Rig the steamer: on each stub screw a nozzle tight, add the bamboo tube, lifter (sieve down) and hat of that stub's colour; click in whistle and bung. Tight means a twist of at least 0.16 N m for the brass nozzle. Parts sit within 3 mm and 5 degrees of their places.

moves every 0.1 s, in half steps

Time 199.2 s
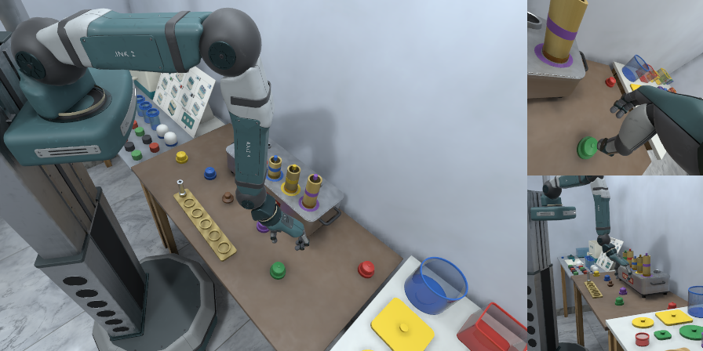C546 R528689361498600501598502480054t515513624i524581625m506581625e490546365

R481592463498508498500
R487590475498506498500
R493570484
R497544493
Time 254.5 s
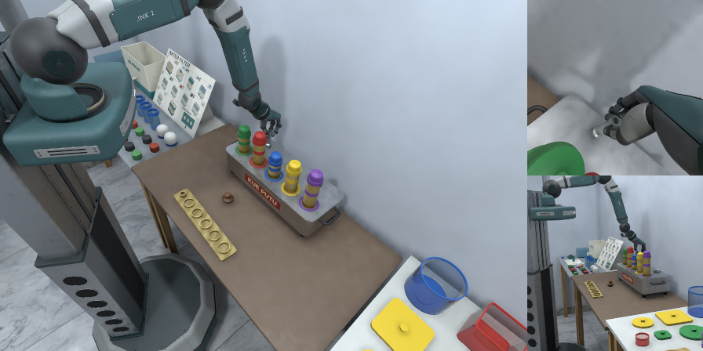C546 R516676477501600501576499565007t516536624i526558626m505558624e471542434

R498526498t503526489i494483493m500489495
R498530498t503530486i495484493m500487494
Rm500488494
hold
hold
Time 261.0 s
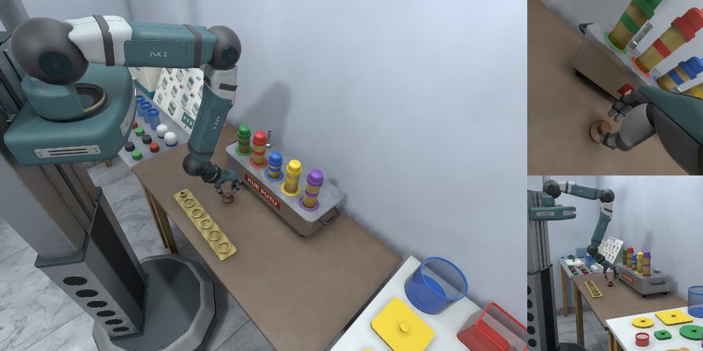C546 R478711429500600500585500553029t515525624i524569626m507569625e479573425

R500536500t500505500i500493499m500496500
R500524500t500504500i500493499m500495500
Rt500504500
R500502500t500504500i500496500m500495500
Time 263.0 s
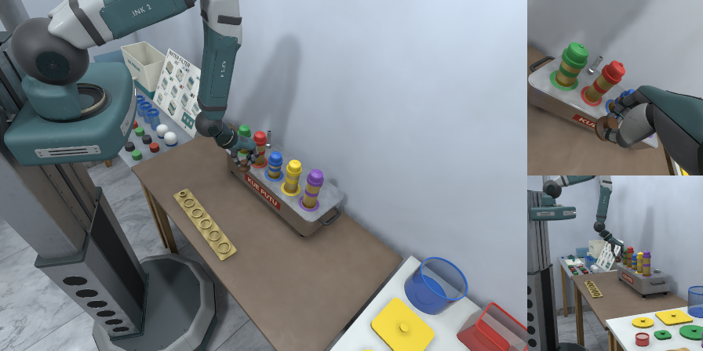C546 R495670429500600500589500545015t515531624i523562626m506561625e479532417

R579426496500510500500
R584432498500510500500
R589438497500510500500
R593444497500508500500
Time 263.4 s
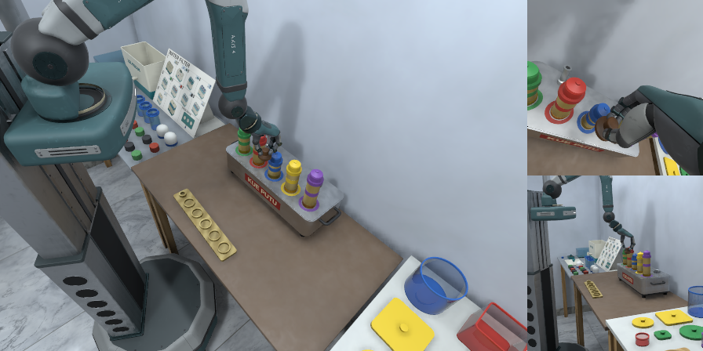C546 R513655429500600500592500538015t515531624i523562626m506561625e475517409

R595450496500508500500
R599456497500508500500
R601464495500508498500
R603480496500508498500
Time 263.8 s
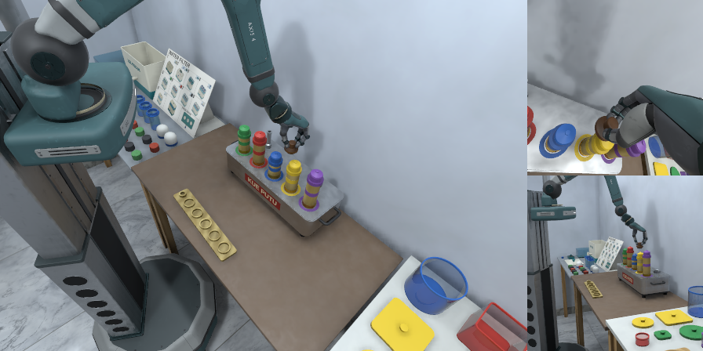C546 R535647428500600500595500532015t515531624i523562626m506561625e474513404

R603498496500508500500
R597526496500506500500
R587552496500506498500
R568576496
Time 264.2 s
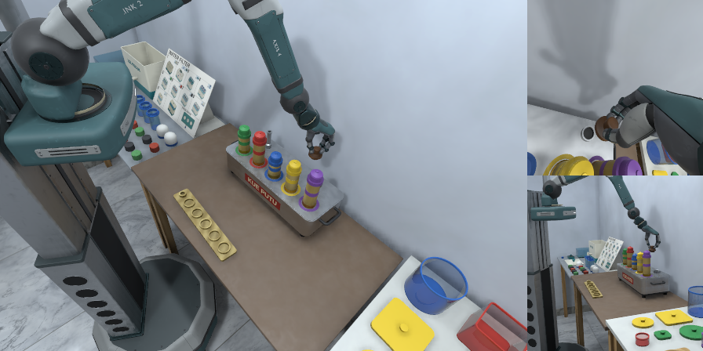C546 R555654428500600500596500528015t515531624i523562626m506561625e481525402

R547592498500502498500
R527600498
R515600499
R504580499500500498500
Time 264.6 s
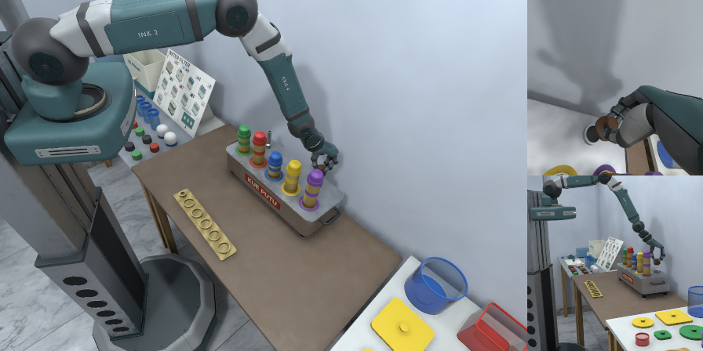C546 R560675427499600500596501527015t515531624i523562626m506561625e488545403

R500552500i499489496
R498524500
R498508500
hold
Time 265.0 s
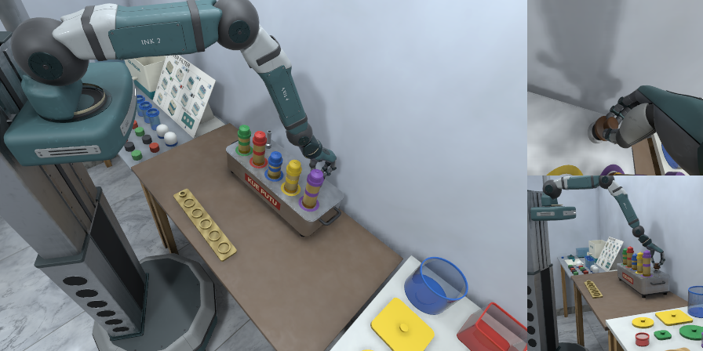C546 R560679427500600500596500527015t515531624i525561625m506561625e489552403

hold
R500506500t502519494i497488496m500492497
R500510502t503521493m500491497
R500514502i497487495m500491496
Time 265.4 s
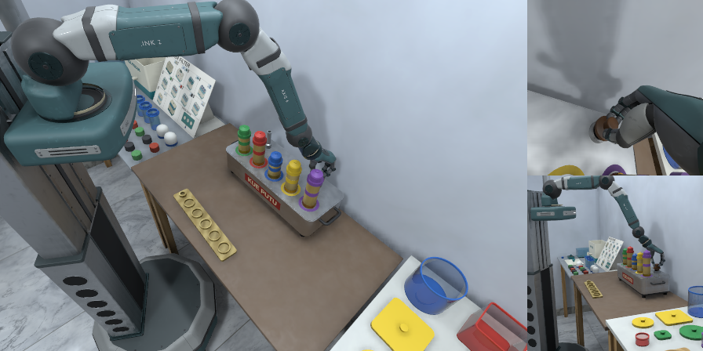C546 R560681428500600500596500527015t515531624i524561625m506561625e489553403

R500516500
R498520498t503522492
R498520498
R498518500
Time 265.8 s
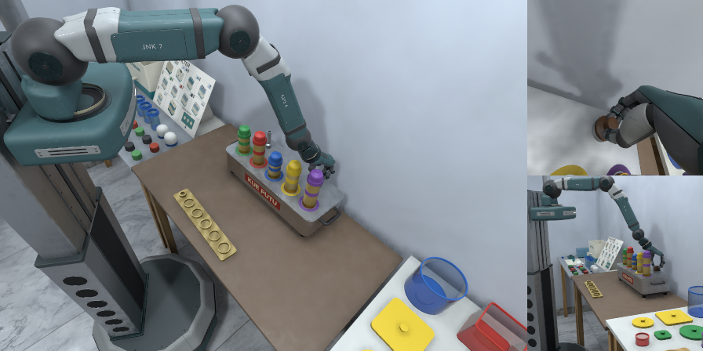C546 R560684427501600500596499527015t515531624i524561625m507560624e490556403

R496522499
R498528500
R496532499t503523492i498490497
hold
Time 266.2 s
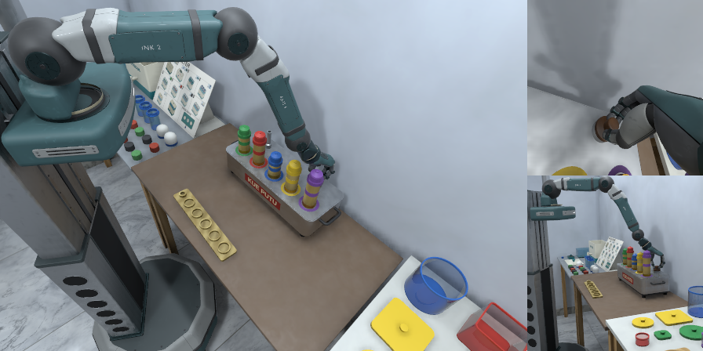C546 R561684428502600501596498527014t514530624i523560625m506560623e490557404

R496532499
hold
hold
R496518499t503523492i499491497
R496506499t503520494i499492498m499494498
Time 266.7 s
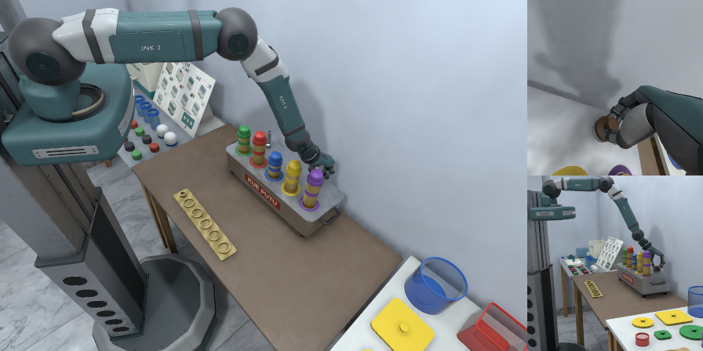C546 R560684428501600501596498527015t514530624i523560625m507560624e490557404

R498500500t503519494m499494498
R498494500t503518495i499493498m500495498
R498494500t502517495
Rt502515496
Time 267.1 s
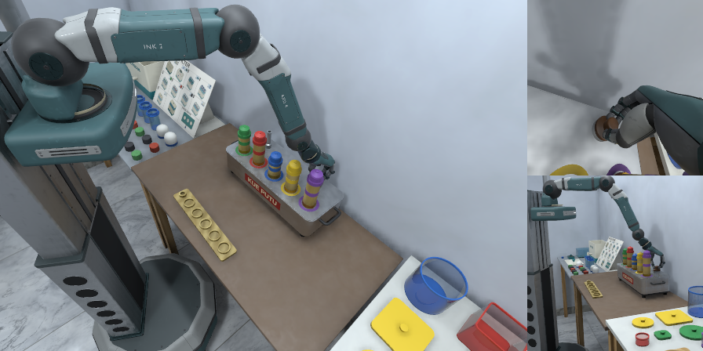C546 R560684427500600500596500527015t514531624i524561625m506561624e490556403

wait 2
Rt501507498i499496499m500497499
R500498500t500500499i500499500m500499500
R498500500t500498500i500502500m500502500
R498498500t500496500i500504500m500504500
R498482500t500491500i500512500m500511500
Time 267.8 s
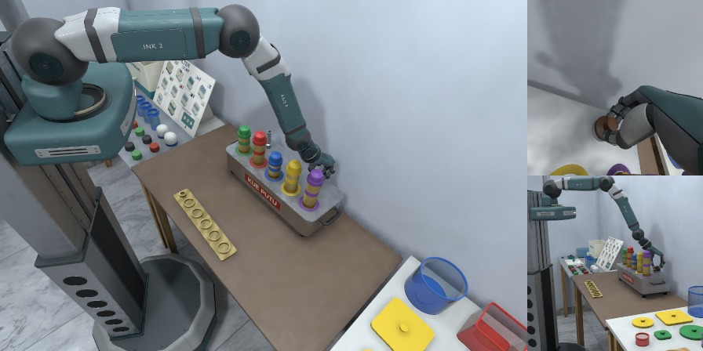C546 R560684427500600500596500527020t514528624i524563626m507563625e490556403

R500460500t501479500i499524499m500524500
R500428500t501477500i500525499m500525500
R498404500i500517500
R486394497i500507500m500507500
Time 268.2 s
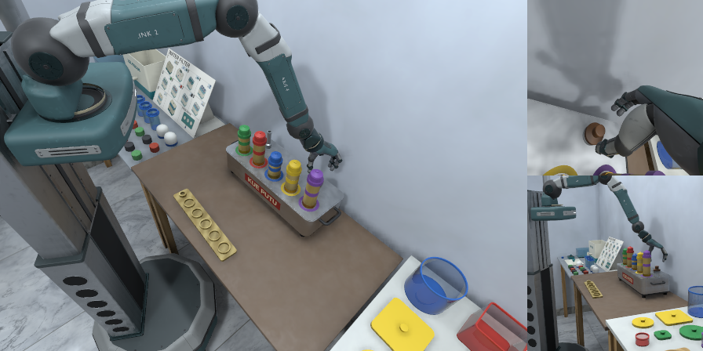C546 R560670427501600500596499527068t515506625i524589625m507589625e488543403

R469396491
R445414482
R420432475
R404450469
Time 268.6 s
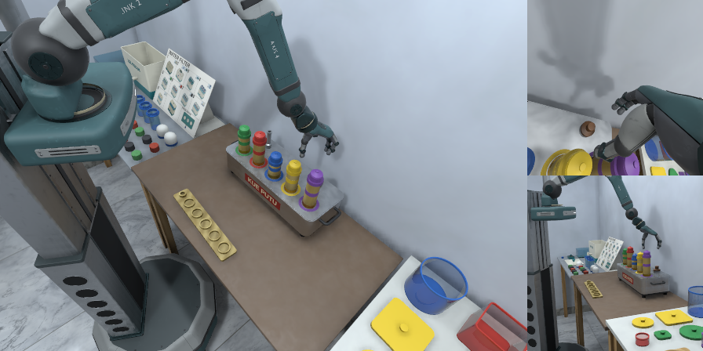C546 R551652425501600500596499527073t515503624i524591625m507591625e480521401

R398460468500502502500
R398464468
R396466468
R396470468
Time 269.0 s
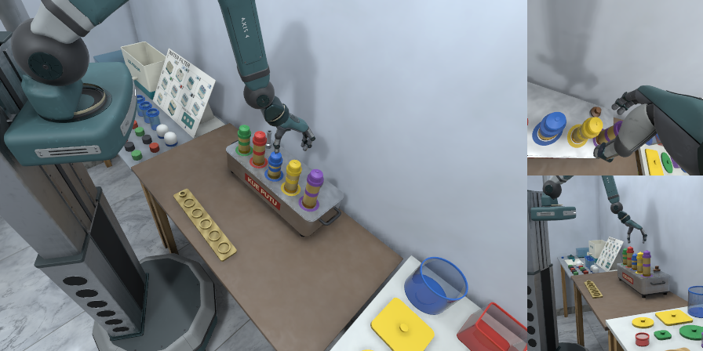C546 R530643418501600500596499526073t515503624i524591625m507591625e471507398

R402476469
R425490476
R452504486
R477508493
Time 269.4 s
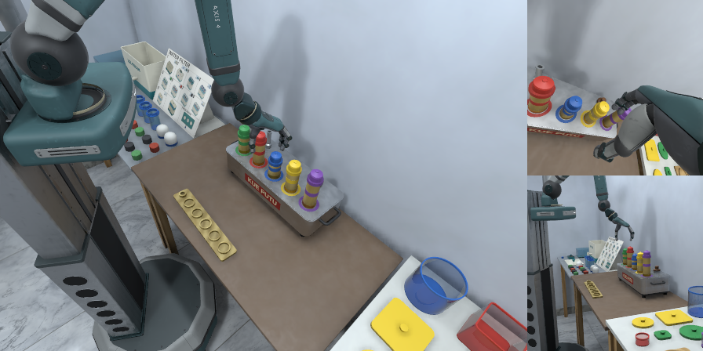C546 R511639412501600500596499526073t515503624i524591625m507590625e466501396

hold
hold
hold
hold
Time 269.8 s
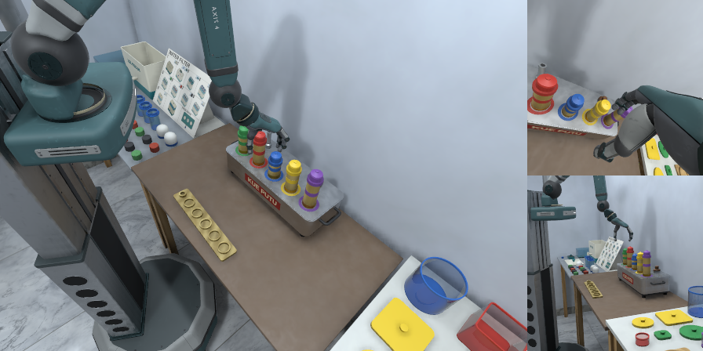C546 R510640412500600500596500526073t515503624i524591625m507590625e466501396

hold
hold
hold
hold
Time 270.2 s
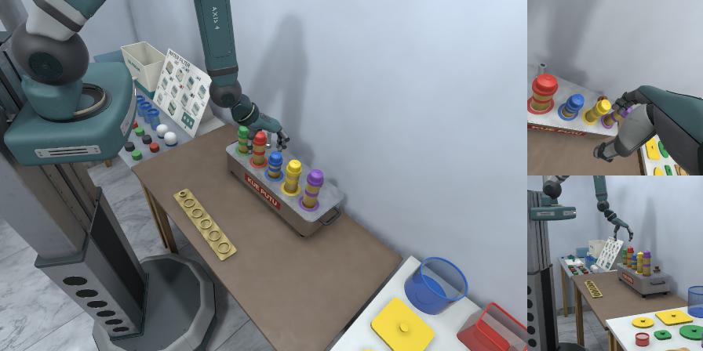C546 R510640412500600500596500526073t515503624i524591625m507590625e466501396

hold
hold
hold
hold
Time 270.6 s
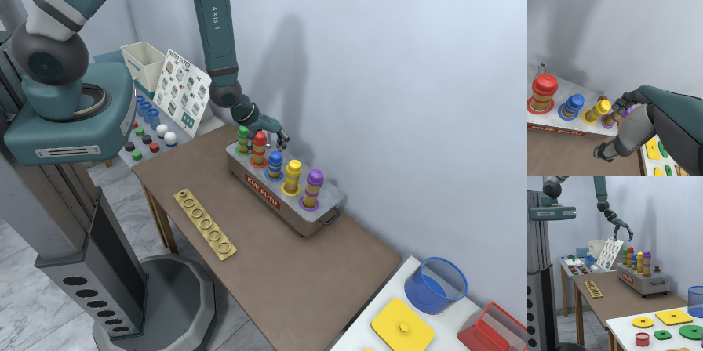C546 R510640412500600500596500526073t515503624i524591625m507590625e466501396

done
